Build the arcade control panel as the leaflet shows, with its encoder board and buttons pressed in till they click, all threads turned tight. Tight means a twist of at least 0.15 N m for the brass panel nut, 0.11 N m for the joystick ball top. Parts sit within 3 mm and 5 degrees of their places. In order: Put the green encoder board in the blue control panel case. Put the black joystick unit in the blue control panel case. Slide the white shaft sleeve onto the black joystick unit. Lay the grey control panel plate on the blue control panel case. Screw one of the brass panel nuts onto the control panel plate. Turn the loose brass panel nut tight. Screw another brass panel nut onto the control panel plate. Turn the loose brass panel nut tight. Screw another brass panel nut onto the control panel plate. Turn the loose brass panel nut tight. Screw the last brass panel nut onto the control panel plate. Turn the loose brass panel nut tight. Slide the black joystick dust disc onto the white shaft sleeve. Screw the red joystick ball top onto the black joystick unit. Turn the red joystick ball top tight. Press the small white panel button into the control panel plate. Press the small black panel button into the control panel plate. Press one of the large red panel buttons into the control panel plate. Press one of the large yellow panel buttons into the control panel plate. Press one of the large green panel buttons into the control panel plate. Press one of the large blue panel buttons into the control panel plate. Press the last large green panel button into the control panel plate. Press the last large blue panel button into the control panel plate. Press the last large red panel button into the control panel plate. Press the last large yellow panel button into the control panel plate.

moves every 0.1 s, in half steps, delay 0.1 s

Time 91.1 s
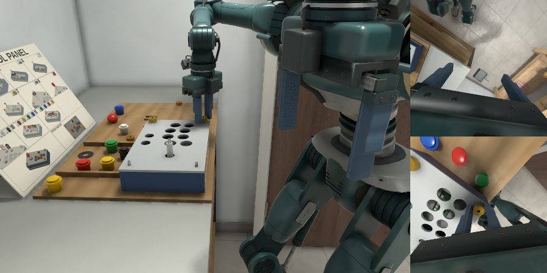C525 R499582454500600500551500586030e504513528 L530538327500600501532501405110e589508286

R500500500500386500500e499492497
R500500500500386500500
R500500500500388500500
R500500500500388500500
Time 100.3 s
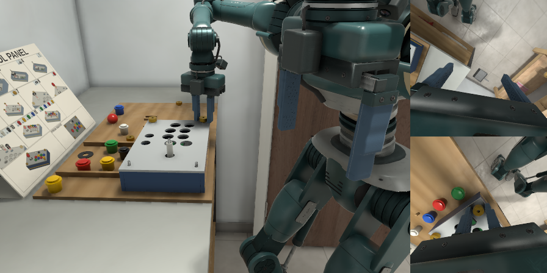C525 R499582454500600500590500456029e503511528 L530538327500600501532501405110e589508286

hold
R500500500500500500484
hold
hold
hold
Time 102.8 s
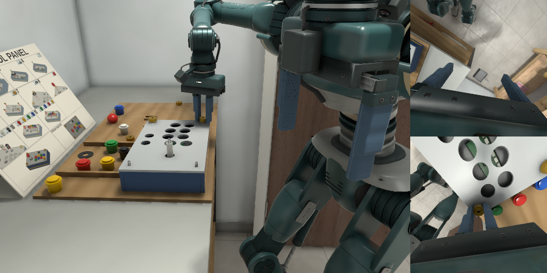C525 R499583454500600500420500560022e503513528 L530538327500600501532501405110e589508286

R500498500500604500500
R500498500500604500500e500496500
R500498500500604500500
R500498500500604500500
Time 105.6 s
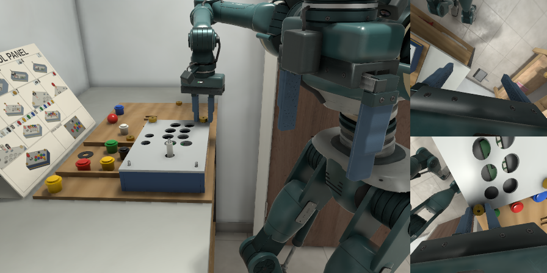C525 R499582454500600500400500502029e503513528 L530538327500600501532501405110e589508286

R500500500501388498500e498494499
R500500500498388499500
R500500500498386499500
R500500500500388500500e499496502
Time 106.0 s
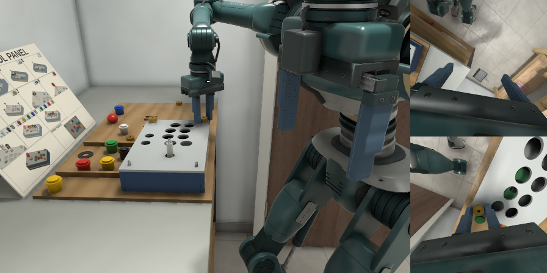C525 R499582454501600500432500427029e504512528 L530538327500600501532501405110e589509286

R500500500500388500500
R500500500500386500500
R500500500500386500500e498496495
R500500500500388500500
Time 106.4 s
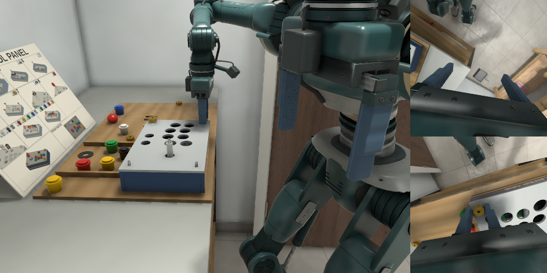C525 R499582455501600500509500400029e503512528 L530538327500600501532501405110e589509286

R500500500500388500500
R500500500500388500500e499496497
R500500500500396500500
R500500500500434500500
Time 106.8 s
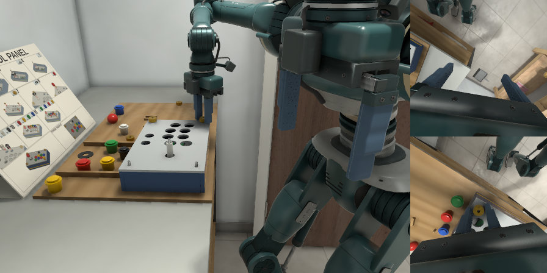C525 R499582454500600501579500439029e503511527 L530538327500600501532501405110e589509286

R500500500500474500500
hold
R500500500
R500500500500502500484
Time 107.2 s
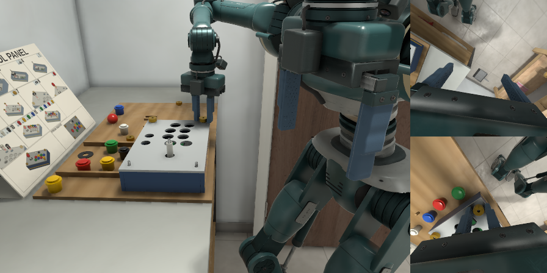C525 R499582454500600501590500457029e503511528 L530538327500600501532501405110e589509286

hold
hold
hold
R500500500500508500500
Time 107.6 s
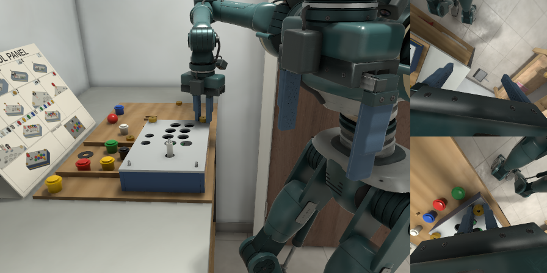C525 R499582454500600501590500456023e503511528 L530538327500600501532501405110e589509286

R500500500500544500500
R500500500500582500500
R500500500500600500500e500498500
R500500500500604500500
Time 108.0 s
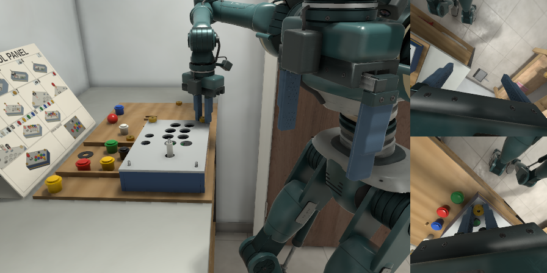C525 R499582454500600501565500424023e503511528 L530538327500600501532501405110e589509286

R500500500500604500500
R500500500500604500500
R500500500500604500500e501498503
R500500500500604500500
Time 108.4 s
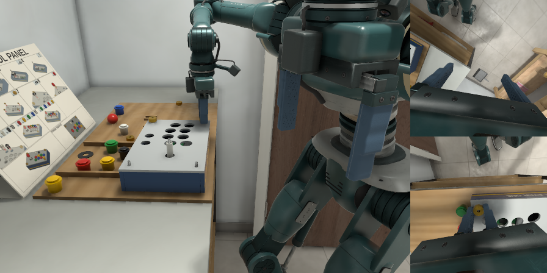C525 R499582454500600500493500400023e503512528 L530538327500600501532501405110e589508286

R500500500500604500500
R500500500500606500500
R500500500500604500500e501498503
R500500500500604500500
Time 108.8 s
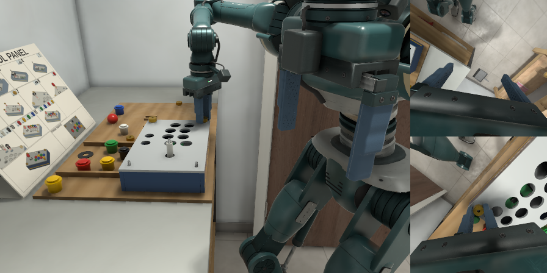C525 R499582454500600500425500434023e503512528 L530538327500600501532501405110e589508286

R500500500500604500500
R500500500500606500500
R500500500500606500500e500496500
R500500500500604500500
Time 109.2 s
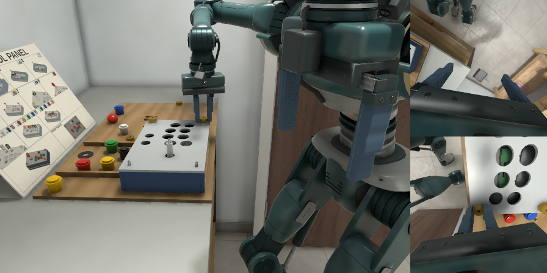C525 R499582454500600500400500506023e504512528 L530538327500600501532501405110e589508286

R500500500500604500500
R500498500500604500500
R500498500500606500500
R500498500500606500500e500496500
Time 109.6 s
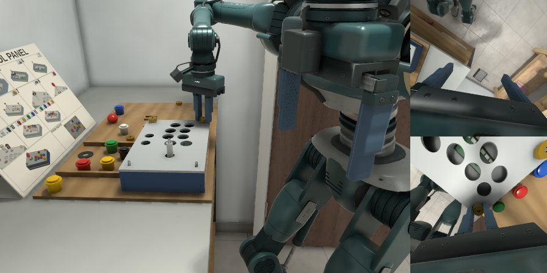C525 R499583454500600500432500574023e504513528 L530538327500600501532501405110e589508286

R500498500500604500500
R500498500500604500500
R500498500500604500500
R500498500500604500500
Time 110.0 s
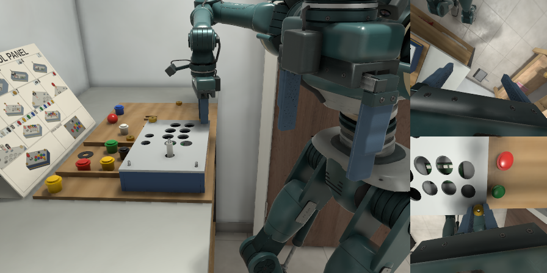C525 R499583454500600500504500600023e503514528 L530538327500600501532501405110e589508286

R500498500500606500500e500496500
R500498500500604500500
R500498500500604500500
R500498500500598500510
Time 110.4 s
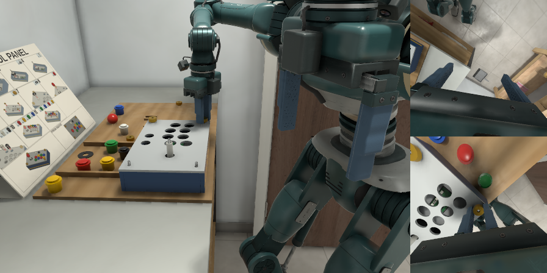C525 R499583454500600500573500569023e503514528 L530538327500600501532501405110e589508286

R500498500500562500506
hold
hold
R500502500500492500500
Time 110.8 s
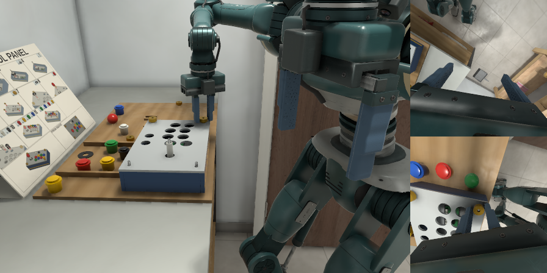C525 R499582454500600500593500538029e503514528 L530538327500600501532501405110e589508286

R500500500500454500500e500494500
R502500501500412500500
R500500500500392500500
R500500500501388498500e499496502
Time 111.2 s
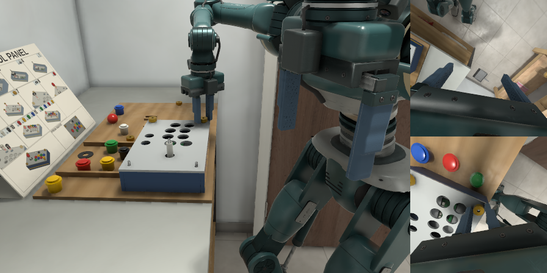C525 R499582454500600500568500573029e504514528 L530538327500600501532501405110e589508286

R500500500500388500500
R500500500500388500500
R500500500500388500500e499496497
R500500500500386500500
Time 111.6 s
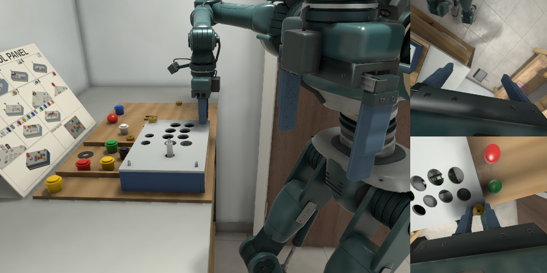C525 R499582454500600500492500600029e503513528 L530538327500600501532501405110e589508286

R500500500500386500500
R500500500500388500500
R500500500500388500500e499494497
R500500500500388500500
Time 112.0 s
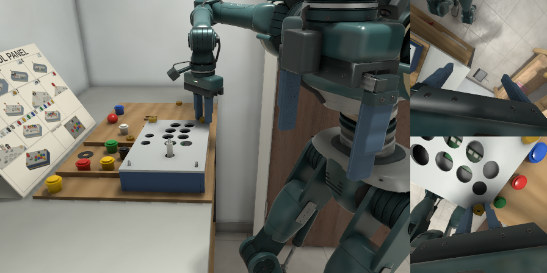C525 R499582454500600501420500561029e503513528 L530538327500600501532501405110e589508286

R500498500498386499500
R500500500500386500500
R500500500500388500500e498494495
R500500500500388500500
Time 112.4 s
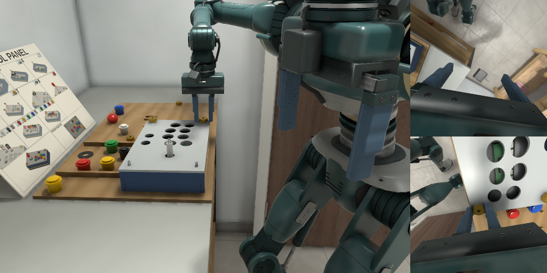C525 R499582454500600500402500481029e503512528 L530538327500600501532501405110e589509286

R500500500500388500500
R500500500500388500500
R500500500500388500500e499494497
R500500500501388498500
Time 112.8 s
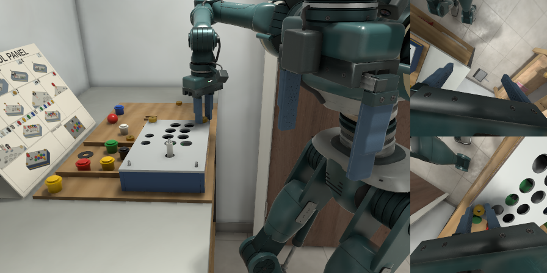C525 R499582454500600500448500414029e503512528 L530538327500600501532501405110e589509286

R500500500500388500500
R499500502500388500500
R499500502500386500500e500492500
R500500500500386500500 Le498504499
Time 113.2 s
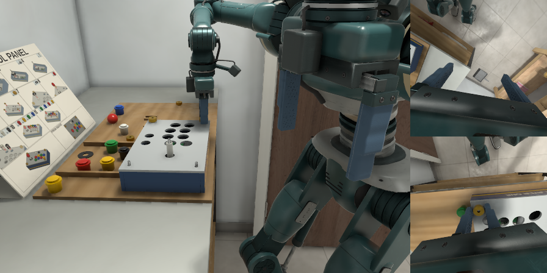C525 R499582455500600500529500404029e503511528 L530538327500600501532501405110e589508286

R501500498500388500500
R500500500500396500500
R500500500500434500500
R500500500
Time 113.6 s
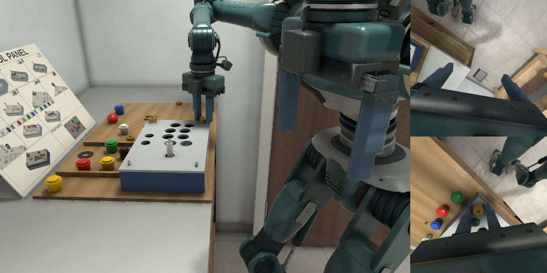C525 R499582455500600500587500452029e503511528 L530538327500600501532501405110e588509286

R500500500500496500500
hold
hold
R500500500500500500484
hold
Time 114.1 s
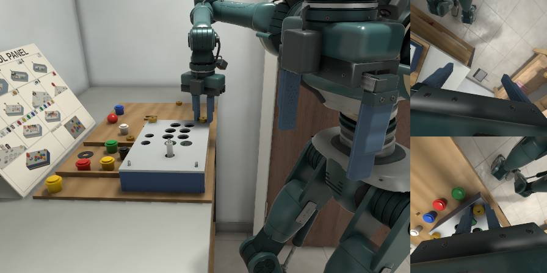C525 R499582455500600500590500456029e503511528 L530538327500600501532501405110e588509286

hold
hold
R500500500500508500500
R500500500500544500500
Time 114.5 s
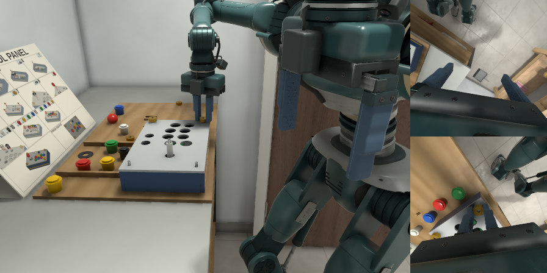C525 R499582455500600500590500455022e503512528 L530538327500600501532501405110e588509286

R500500500500584500500e500496500
R500500500500602500500
R500500500500606500500
R500500500500606500500
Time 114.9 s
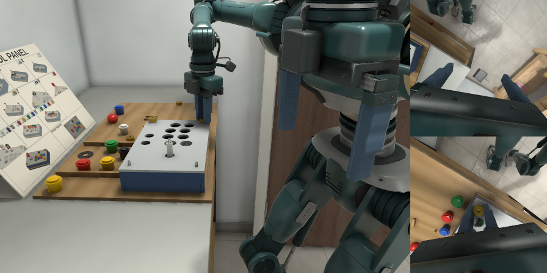C525 R499582454500600500548500412022e503512528 L530538327500600501532501405110e588509286

R500500500500606500500e500498500
R500500500500606500500
R500500500500608500500
R500500500500606500500
